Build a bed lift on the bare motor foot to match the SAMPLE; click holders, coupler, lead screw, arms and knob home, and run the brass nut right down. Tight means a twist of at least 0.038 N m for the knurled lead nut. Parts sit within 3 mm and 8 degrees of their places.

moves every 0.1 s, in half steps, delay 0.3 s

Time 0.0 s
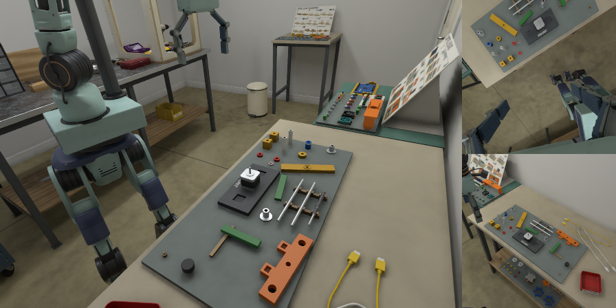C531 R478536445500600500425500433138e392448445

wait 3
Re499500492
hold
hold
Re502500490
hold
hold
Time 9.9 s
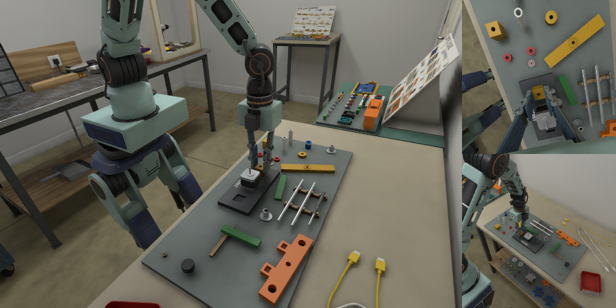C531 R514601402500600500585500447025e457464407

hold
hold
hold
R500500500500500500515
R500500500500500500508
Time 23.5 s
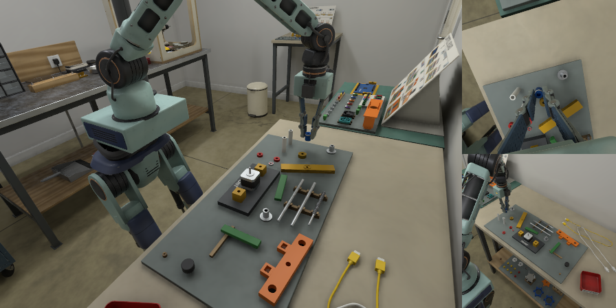C531 R553592434501600500585499448018e479475419

R407476409
R409476411
R410478413
R409478411
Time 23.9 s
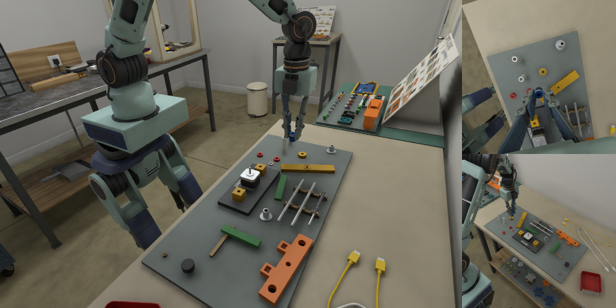C531 R537586418502600500585499448018e466466415

R412478415
R424488427
R442502444
R465518466
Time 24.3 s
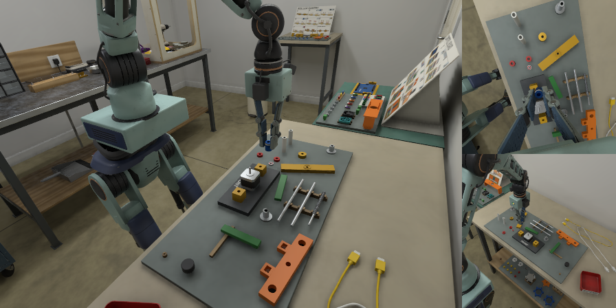C531 R514581397502600500585499448018e445457412

R486528486
R497522495
hold
hold
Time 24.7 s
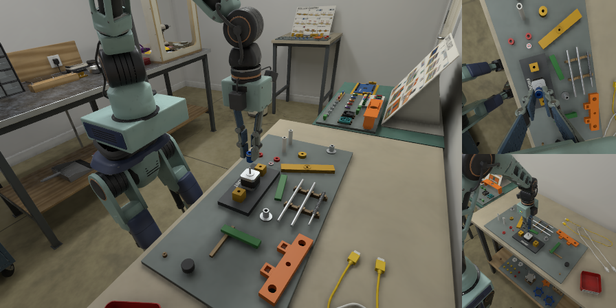C531 R506583389501600500585499448018e441456411

hold
R502504500
R502508500
R500510500
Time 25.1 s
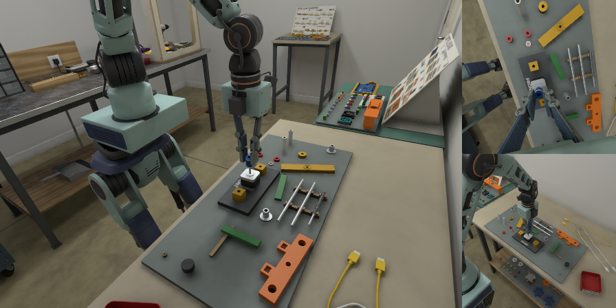C531 R506585388501600500585499448018e442457410

R500508500
R500508500
R500512500
R500514500
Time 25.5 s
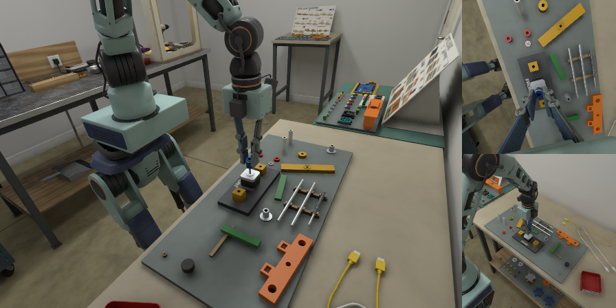C531 R506586389501600500585499448018e443457409

R500512500
R500510500
R500510500
R500508500
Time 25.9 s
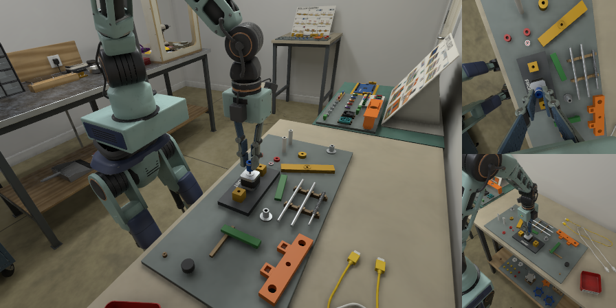C531 R506589389501600500585499448018e444458408

hold
hold
R500502500
R500498500
hold
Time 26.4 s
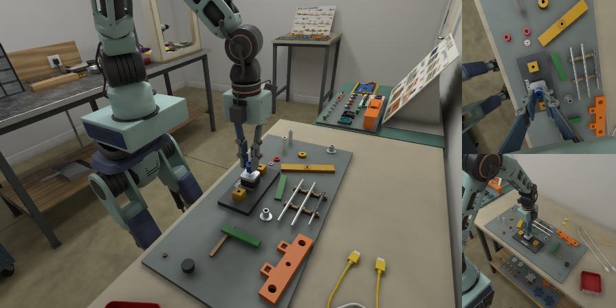C531 R506589389501600500585499448018e445459408

R500496500
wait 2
R500498500
R500498500500500500515
R500498500500500500508
R500500500
